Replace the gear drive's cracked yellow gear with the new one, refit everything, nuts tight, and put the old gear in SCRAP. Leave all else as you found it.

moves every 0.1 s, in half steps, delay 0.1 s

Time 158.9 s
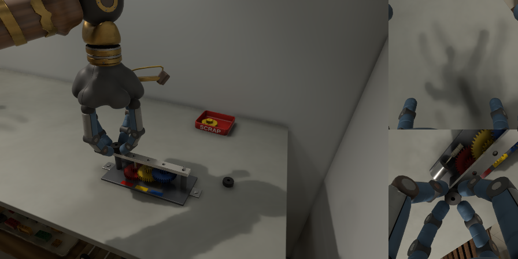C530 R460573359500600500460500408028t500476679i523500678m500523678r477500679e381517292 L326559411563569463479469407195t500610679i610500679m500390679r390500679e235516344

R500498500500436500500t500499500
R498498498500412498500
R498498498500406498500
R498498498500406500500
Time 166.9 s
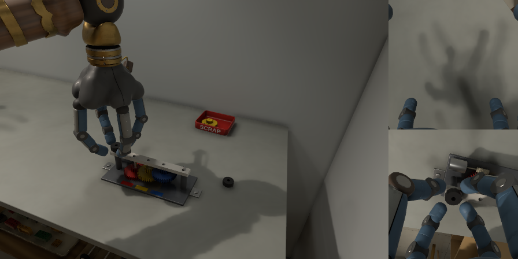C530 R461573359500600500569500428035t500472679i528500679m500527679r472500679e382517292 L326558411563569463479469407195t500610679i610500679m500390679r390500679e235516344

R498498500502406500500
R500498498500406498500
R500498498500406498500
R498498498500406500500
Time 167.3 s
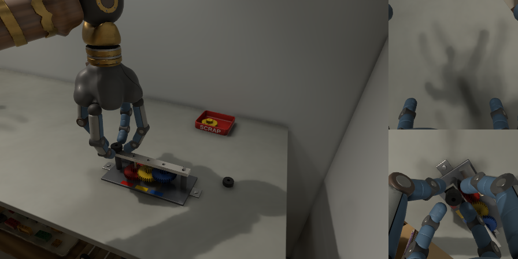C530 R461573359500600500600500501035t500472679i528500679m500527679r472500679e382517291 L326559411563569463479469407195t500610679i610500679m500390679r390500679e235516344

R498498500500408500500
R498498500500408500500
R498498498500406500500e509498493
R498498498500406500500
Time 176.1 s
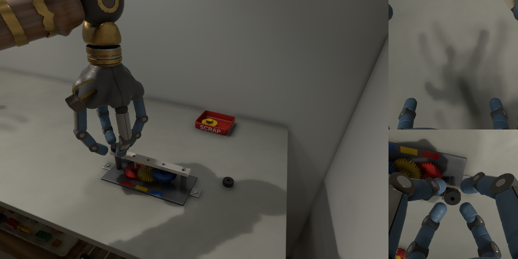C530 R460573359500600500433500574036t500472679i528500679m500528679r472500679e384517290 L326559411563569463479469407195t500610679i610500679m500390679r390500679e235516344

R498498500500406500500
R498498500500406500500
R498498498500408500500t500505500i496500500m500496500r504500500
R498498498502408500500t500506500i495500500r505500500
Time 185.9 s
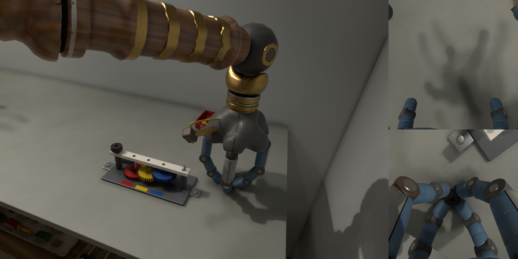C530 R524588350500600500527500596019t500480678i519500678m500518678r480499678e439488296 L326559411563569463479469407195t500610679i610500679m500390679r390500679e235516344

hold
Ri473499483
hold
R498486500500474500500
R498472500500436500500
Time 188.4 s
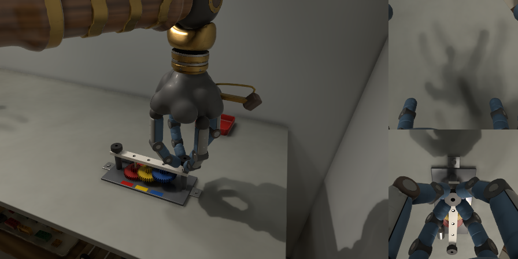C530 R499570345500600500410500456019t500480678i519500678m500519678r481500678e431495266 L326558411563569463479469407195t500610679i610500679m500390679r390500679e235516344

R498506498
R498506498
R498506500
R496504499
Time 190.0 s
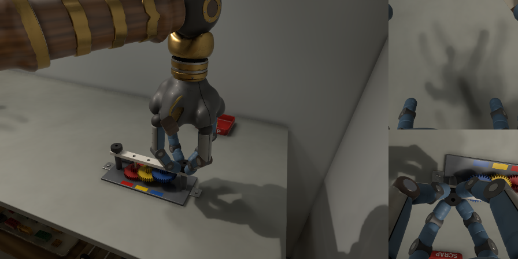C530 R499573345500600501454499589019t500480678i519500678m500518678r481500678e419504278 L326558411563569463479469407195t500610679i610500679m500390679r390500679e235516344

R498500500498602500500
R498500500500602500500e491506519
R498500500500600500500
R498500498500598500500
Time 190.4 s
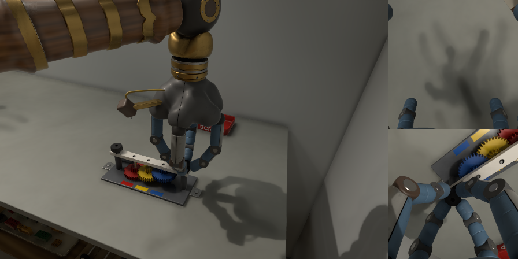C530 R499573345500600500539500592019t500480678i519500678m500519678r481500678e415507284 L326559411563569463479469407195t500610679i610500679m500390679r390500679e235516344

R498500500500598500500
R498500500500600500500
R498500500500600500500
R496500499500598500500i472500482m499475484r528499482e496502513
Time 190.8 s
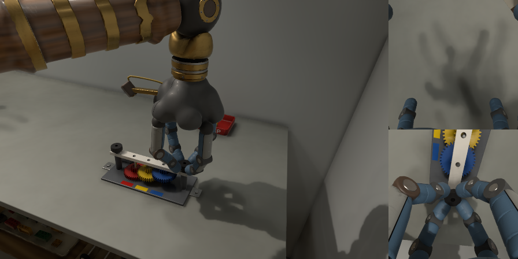C530 R499573345500600500587500549019t500480678i519500678m500518678r481500678e413508287 L326558411563569463479469407195t500610679i610500679m500390679r390500679e235516344

R496500499500598500500
R498500498500598500500
R498500498500598500500
R496500499500600500500
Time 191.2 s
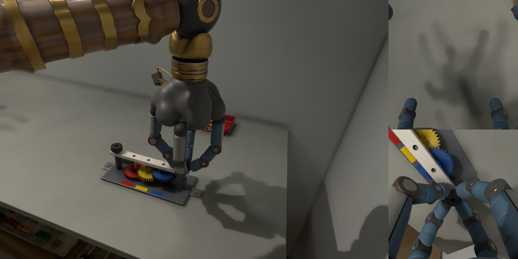C530 R499573345500600500594500466019t500480678i519500678m500518678r481500678e410509291 L326559411563569463479469407195t500610679i610500679m500390679r390500679e235516344

R496500499500600500500
R496500499500598500500e498500510
R496500499500598500500
R496500499500598500500t500511494i481499490m501483491r519500489
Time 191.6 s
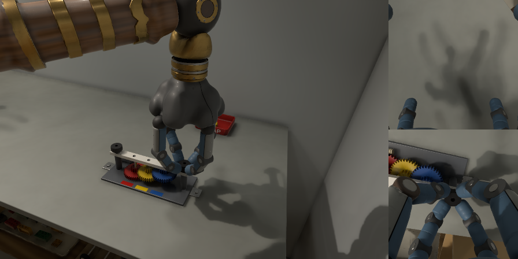C530 R499573345500600500553500415019t500480678i519500678m500519678r481500678e409509293 L326558411563569463479469407195t500610679i610500679m500390679r390500679e235516344

R496500499500600500500t500503499i495500498m500496498r505500498
R496500499500592500500t500499500i501500500m500501500r499500500
R498500500500556500500t500499500m499501500r499500500
R498502500500520500500t500498499i501500499m499502499r498500499
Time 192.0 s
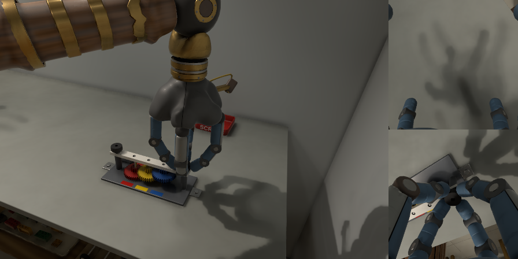C530 R499573345500600500477500403022t500479678i521500679m500520678r480500679e407509296 L326559411563569463479469407195t500610679i610500679m500390679r390500679e235516344

Rt500498499i502500499m499502499r498500499
Rt500495500i506500500m500506500r494500500
Rt500494501i507500500m500507501r494500501
R498496498500476500500t500497501m500505501
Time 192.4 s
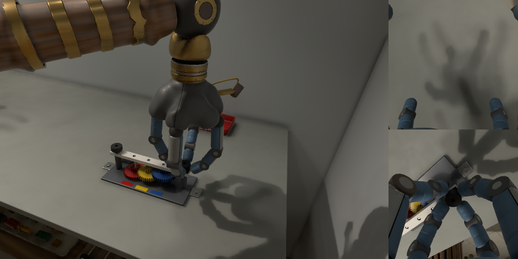C530 R499574345500600500473500404027t500476677i523500678m500523678r477500678e407509296 L326559411563569463479469407195t500610679i610500679m500390679r390500679e235516344

R498496498500436500500t500499501i502500501
R498496500500410498500e513496486
R498496500500402498500i499500500
R498496498500402500500
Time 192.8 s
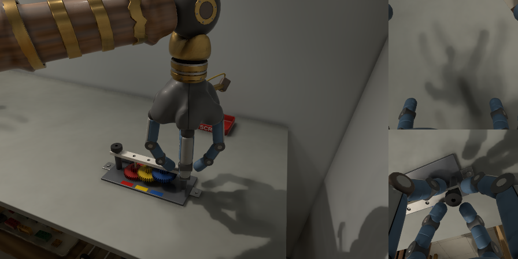C530 R499573345500600500515500401035t500473679i528500679m500527678r473500679e408509294 L326558411563569463479469407195t500610679i610500679m500390679r390500679e235516344

R498496500500402500500
R498496500502402500500
R498498500502402500500
R498498500500402500500e515496484
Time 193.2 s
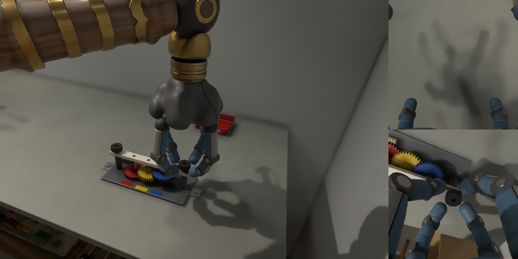C530 R499573345500600500579500438035t500473679i527500679m500527678r473500679e409509292 L326559411563569463479469407195t500610679i610500679m500390679r390500679e235516344

R498498498500402500500
R498496498500402500500
R498496500500400500500
R498496500500400500500e515494484
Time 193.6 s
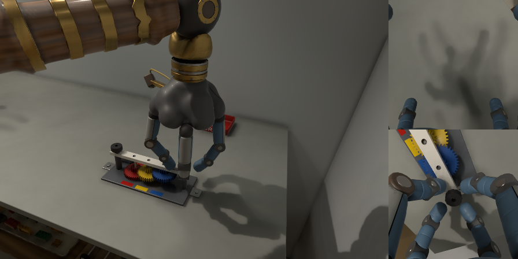C530 R499573345500600500598500519035t500473679i527500679m500527678r473500679e412508288 L326558411563569463479469407195t500610679i610500679m500390679r390500679e235516344

R498496498500402500500
R496498497502402500500
R496498499502402500500
R498496500500402500500e518490481
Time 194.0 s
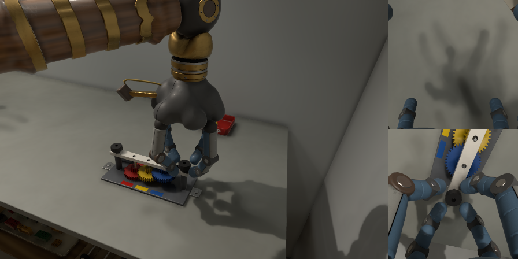C530 R499573345500600500565500576035t500473679i527500679m500527678r473500679e413507285 L326558411563569463479469407195t500610679i610500679m500390679r390500679e235516344

R498496498500402498500
R498498498500400500500
R498498500500398500500e522486479
R498496500500398500500
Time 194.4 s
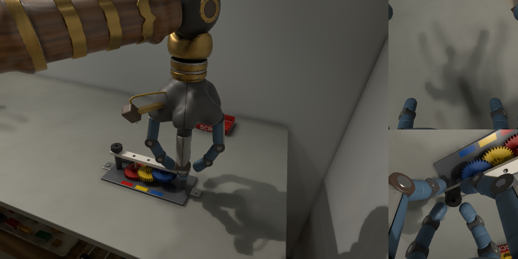C530 R499573345500600500484500599035t500473679i527500679m500527678r473500679e418505280 L326558411563569463479469407195t500610679i610500679m500390679r390500679e235516344

R496496497502398500500
R498496500502398500500
R498496500500398498500t500501500e529482473
R498496500500396498500t500505500i496500500m500496500r505500500
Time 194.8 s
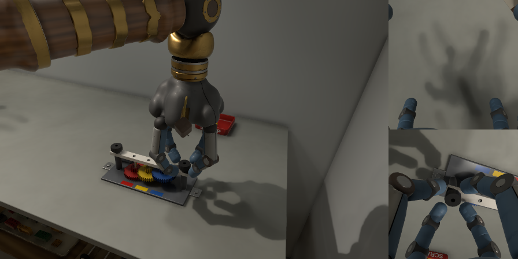C530 R499573345500600500425500566035t500473679i527500679m500527678r473500679e421503276 L326559411563569463479469407195t500610679i610500679m500390679r390500679e235516344

R498496498502396500500t500505500
R498496498502422502500t500505500i496500500m500496500r505500500
R498498498500464500500t500505500i495500500m500495500r505500500
R496498499t500505500i495500500r505500500
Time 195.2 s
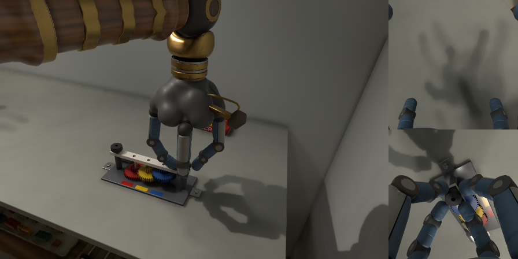C530 R499573345500600500400500500027t500478679i524500679m500524679r477500679e427499270 L326558411563569463479469407195t500610679i610500679m500390679r390500679e235516344

Rt500501500i495500500m500495500r501500500
Ri495500500m501500500
R496498499500524500500t500509496i490500495m500490495r512500494
R498498500500566500500t500517491i481500488m500480488r522500487
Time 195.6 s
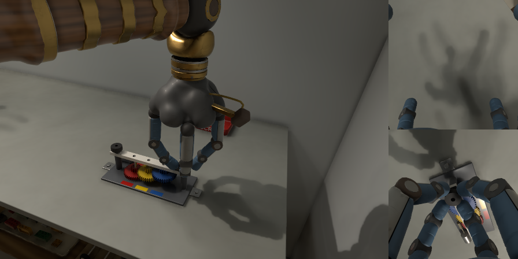C530 R499573345500600500400500496023t500479680i520500680m500521680r478500680e427499270 L326559411563569463479469407195t500610679i610500679m500390679r390500679e235516344

R498498500500594500500t500517490i479501486m500478487r524500486
R496498499500604500500t500518490i477501485m499476486r525499485
R496496499500604500500t500520488i473501482m498472482r528498482
R496496499500604500500e484510524
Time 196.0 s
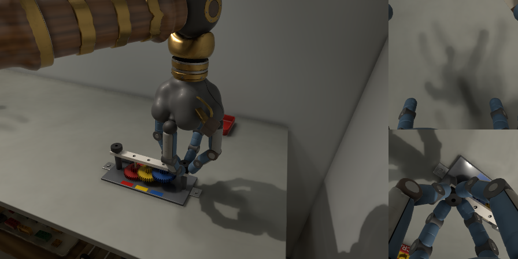C530 R499573345500600500417500556019t500482679i519499678m501520678r480501678e422503275 L326559411563569463479469407195t500610679i610500679m500390679r390500679e235516344

R496496499500604500500m498473483
R498496500500604500500i474502483
R498496500500602500500
R498496500498600500500
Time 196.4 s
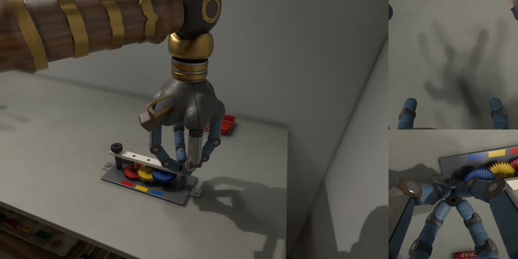C530 R499573345500600501482499598018t500482679i519499678m501520678r481501678e417505280 L326558411563569463479469407195t500610679i610500679m500390679r390500679e235516344

R498496500498600500500
R498496500500600500500e493504515
R498496500500598500500m498473483r528497483
R498496498500598500500
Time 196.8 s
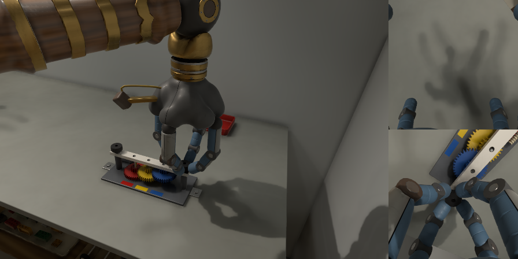C530 R499573345500600500556500583018t500482679i519500678m500520678r481501678e414507284 L326559412563569463479469407195t500610679i610500679m500390679r390500679e235516344

R498496498500598500500
R498496498500598500500
R498496498500598500500
R498496498500598500500e496500511
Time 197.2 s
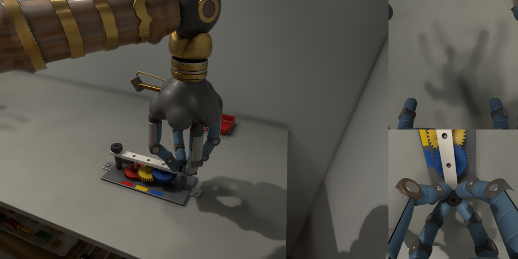C530 R499573345500600500597500522018t500482679i519500678m500520678r481500678e411508289 L326559412563569463479469407195t500610679i610500679m500390679r390500679e235516344

R498496498500600500500
R498496498500600500500i473502483m497473483
R498496498500598500500
R498498498498598500500
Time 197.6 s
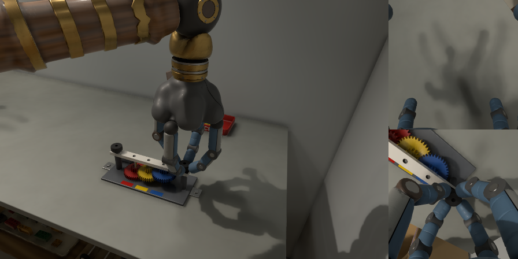C530 R499573345499600500586501449018t500482679i519500678m500520678r481500678e410509292 L326559411563569463479469407195t500610679i610500679m500390679r390500679e235516344

R496498497498598500500e496502510
R496496497500598500500
R496496497500598500500
R496498497500598500500
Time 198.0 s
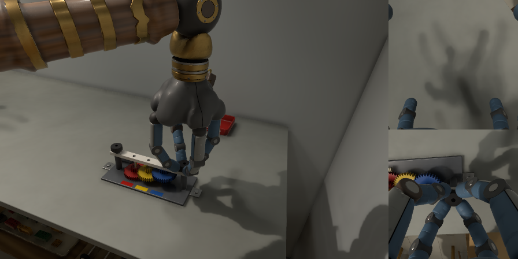C530 R499573345499600500518501402018t500482679i519500678m500520678r481500678e408509295 L326559412563569463479469407195t500610679i610500679m500390679r390500679e235516344

R496498497498600500500t500510494i486501492m498486492r515498492
R496496497498600500500t500499500i500500501m500499500r501500500
R496498497500582500500i501500500m500501500r499500500e497500506
R496498497500542500500t500499500i501501500m500502500r499500500
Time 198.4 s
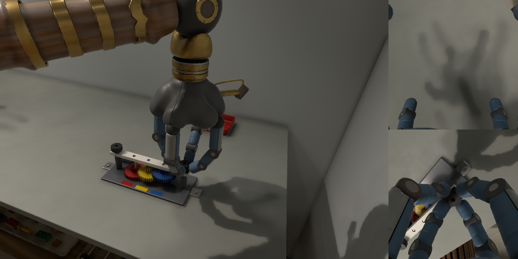C530 R499573345500600500453500412020t500480679i519499678m500520678r480500679e407509297 L326558411563569463479469407195t500610679i610500679m500390679r390500679e235516344

R496498497500512500500t500499499i502501499m499502499r498500499
Rt500498499i502501499m500503500r498500499
R498498500t500493499i507501499m500506500r493500499
Rt500493499i506500500r494500500
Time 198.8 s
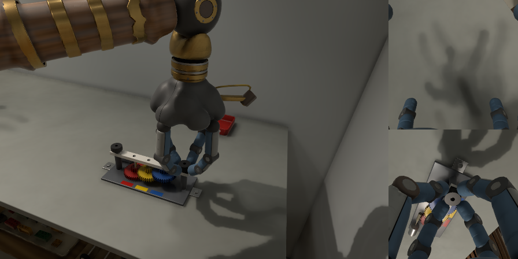C530 R499573345499600501437500423026t500477679i522500678m500523678r477500678e406509297 L326559411563569463479469407195t500610679i610500679m500390679r390500679e235516344

R498496500500470498500t500495500m500504501r496500501
R498496500500428498500t500499501i502500501
R498498500500406500500t500501501
R498498500500402500500
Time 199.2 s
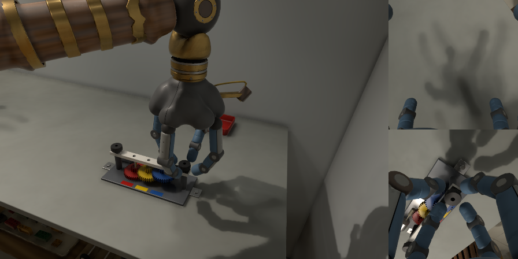C530 R499573345500600500459500409037t500471679i528500678m500527679r472500679e407510296 L326559411563569463479469407195t500610679i610500679m500390679r390500679e235516344

R498498498500402498500e511496486
R498496498500402498500
R498496498500402500500
R498498500500400500500
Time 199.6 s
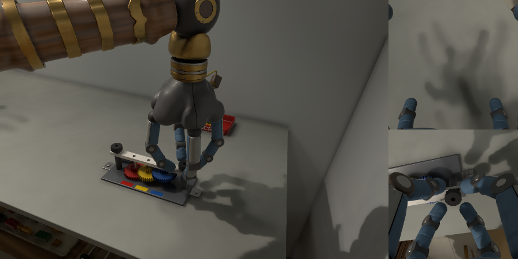C530 R499573345500600500542500409036t500472679i528500679m500528679r472500679e408509293 L326558411563569463479469407195t500610679i610500679m500390679r390500679e235516344

R498498500502402500500
R496498499502402500500e513496484
R498498498500402500500
R498498498500402500500
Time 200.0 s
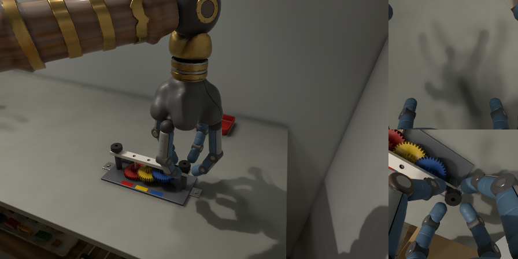C530 R499573345500600500589500455036t500472679i528500679m500528679r472500679e410509291 L326559411563569463479469407195t500610679i610500679m500390679r390500679e235516344

R498496500500402500500
R498496500500402500500
R498496500500402500500e515496482
R496498497500402500500
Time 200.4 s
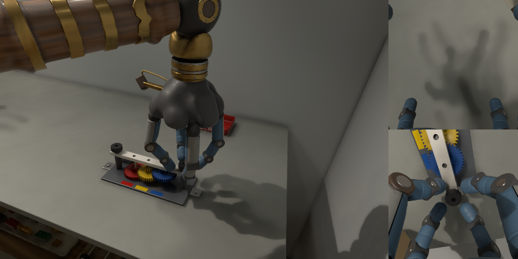C530 R499573345500600500596500528036t500472679i528500679m500528679r472500679e412508288 L326558411563569463479469407195t500610679i610500679m500390679r390500679e235516344

R496498497502402500500
R498496500502402500500
R498496500500402500500e518490481
R498498500500402498500
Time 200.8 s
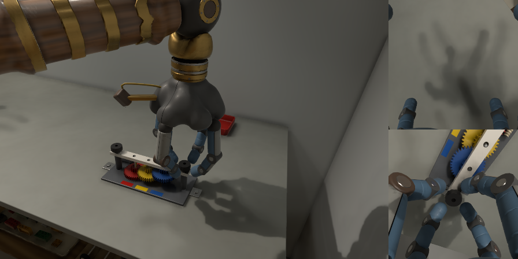C530 R499573345500600500550500587036t500472679i528500679m500528679r472500679e414507285 L326558411563569463479469407195t500610679i610500679m500390679r390500679e235516344

R498498500500400500500
R498498500500398500500
R498496498502396500500e523486475
R496496497502396500500
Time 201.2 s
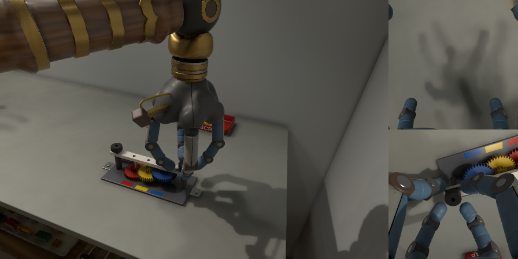C530 R499573345500600500475500597036t500472679i528500679m500528679r472500679e417505280 L326558411563569463479469407195t500610679i610500679m500390679r390500679e235516344

R498496498500398498500
R498498500500398498500t500501500m500499500r501500500
R498498500500398500500t500506500i495500500m500495500r506500500e531478475
R498496498500398500500
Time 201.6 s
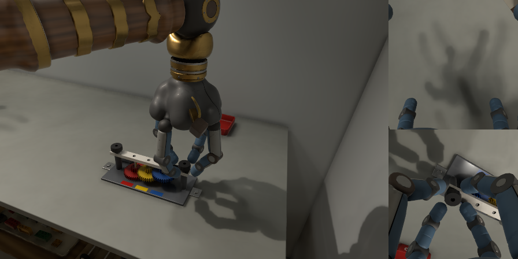C530 R499573345500600500413500550036t500472679i528500679m500528679r472500679e422503275 L326558411563569463479469407195t500610679i610500679m500390679r390500679e235516344

R498496498502420500500t500506500i495500500m500494500r506500500
R496498499502462500500t500506500i495500500m500494500r506500500
Rt500506500i495500500m500494500r506500500
Rt500501499i495500500m500499499r501500499
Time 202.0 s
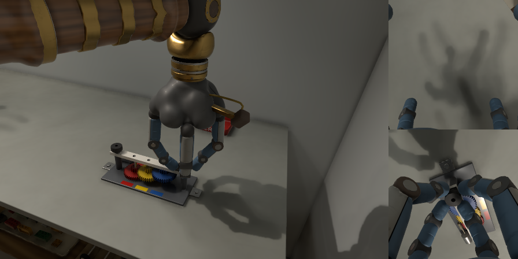C530 R499573345500600500400500496023t500479680i523500679m500522680r478500680e426499270 L326558411563569463479469407195t500610679i610500679m500390679r390500679e235516344

Rt500503498i498500499m500496498r504500498
R496498499500524500500t500511494i488500493m500485492r515500492
R498498500500566500500t500519491i479500487m500476487r525500486
R498498500500594500500t500518491i478501487m500476487r525500486
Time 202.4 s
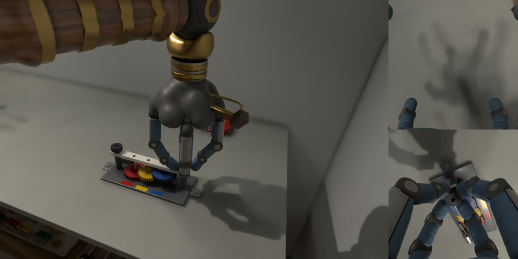C530 R499573345500600500400500503021t500480680i520499679m500520679r480500680e425500271 L326559411563569463479469407195t500610679i610500679m500390679r390500679e235516344

R496496497500604500500t500519489i476501485m498474484r526499484
R496496497500604500500t500521487i472502482m497470481r529498481e483512526
R496498499500604502500
R496496499500604500500
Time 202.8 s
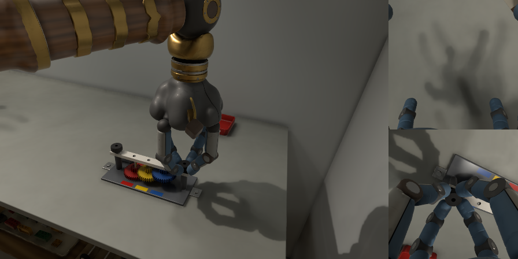C530 R499573345500600500429500571018t500482679i519499678m501519679r481501679e420503276 L326559412563569463479469407195t500610679i610500679m500390679r390500679e235516344

R496496499498604500500r529497481
R496496499498602500500
R496496499500600500500
R498496500500600500500e493504517
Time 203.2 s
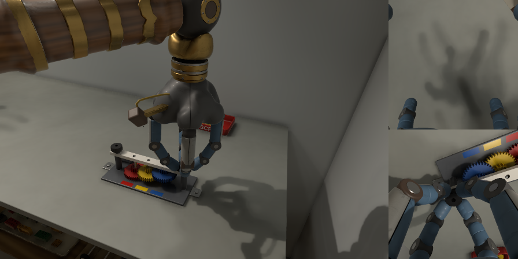C530 R499573345500600500501500600018t500482679i519500678m501520679r481501679e416506282 L326558411563569463479469407195t500610679i610500679m500390679r390500679e235516344

R498496500500598500500
R498496500500598500500
R498496500500598500500
R498498500500598500500
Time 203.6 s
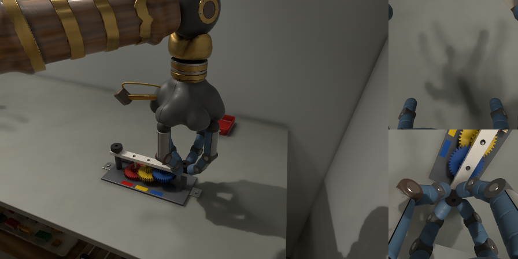C530 R499573345500600500570500571018t500482679i519500678m501520679r481501679e413507286 L326558411563569463479469407195t500610679i610500679m500390679r390500679e235516344

R498498500500600500500e498500514
R498496500500600500500
R498498498500598500500
R498498498500598500500
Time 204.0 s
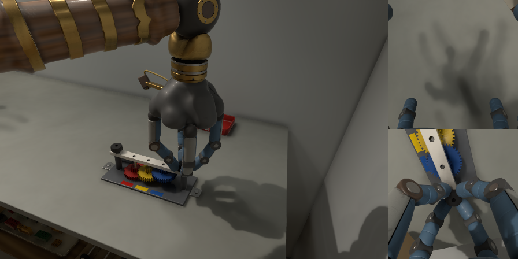C530 R499573345500600500600500503018t500482679i519500678m501520679r481501679e411508289 L326558411563569463479469407195t500610679i610500679m500390679r390500679e235516344

R498496498500598500500i473502483m496470481r529497482
R498498498500598500500
R498498498500598500500e498500510
R498498498500598500500
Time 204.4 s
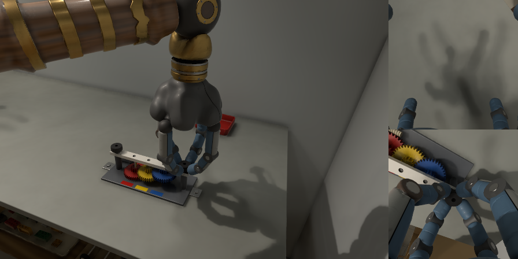C530 R499573345500600500575500434018t500482679i519500678m500519679r481500679e409509293 L326559412563569463479469407195t500610679i610500679m500390679r390500679e235516344

R498498498500598500500
R496498497500600500500
R496498497498600500500
R496498497498598500500t500511494i486501492m498484492r515498492
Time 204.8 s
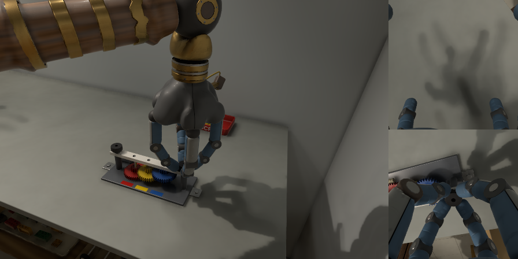C530 R499573345500600500498500400018t500481679i519500678m500519679r481500679e407509296 L326559411563569463479469407195t500610679i610500679m500390679r390500679e235516344

R496498497500598500500t500501500i499500500m500500501r501500500e497500508
R496498497500582500500t500499500i501500500m500501500r499500500
R498498498500544500500t500499500i501501500m500502500r499500500
Rt500499499i502501499m500502499r499500499
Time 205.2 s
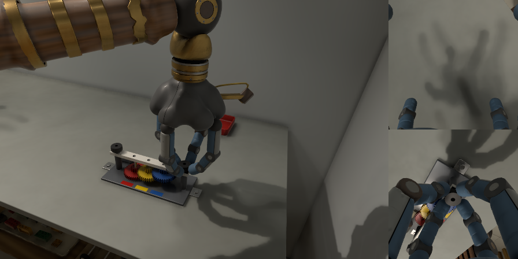C530 R499573345500600501441500419022t500479680i521499679m501520680r479500680e407509297 L326558411563569463479469407195t500610679i610500679m500390679r390500679e235516344

Rt500498499i502501499m499503499r498500499
Rt500493499i508500500m499507500r492500499
R498498500498496498500t500493499i506500501r492500499
R496496499500466498500t500496500i504500501m500504500r494500500
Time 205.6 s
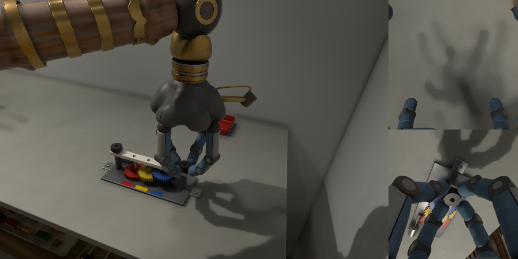C530 R499573345500600500437500422031t500474679i525500678m500525679r475500679e406509297 L326559411563569463479469407195t500610679i610500679m500390679r390500679e235516344

R496496499500426500500r498500501
R498498500500406500500r501500501
R498498500500402500500r501500500e513498486
R498496498500402500500
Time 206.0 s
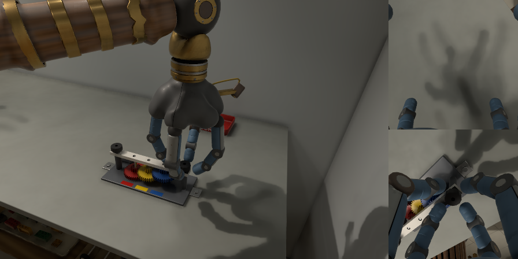C530 R499573345500600500479500402036t500472679i528500679m500527679r471500679e407509296 L326558411563569463479469407195t500610679i610500679m500390679r390500679e235516344

R498496498502402500500
R498498500502402498500
R498498500500402498500
R498496500500402500500
